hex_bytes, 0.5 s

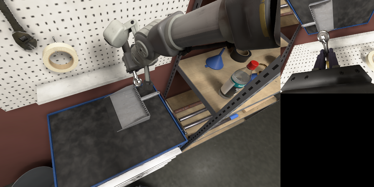R -4 397 379, -20 87 45, -91 0 -41, 15. Camera 1766, 4 83 56, 100 -5 0

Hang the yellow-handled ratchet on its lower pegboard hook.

7E87C193C80E5AD778FFF
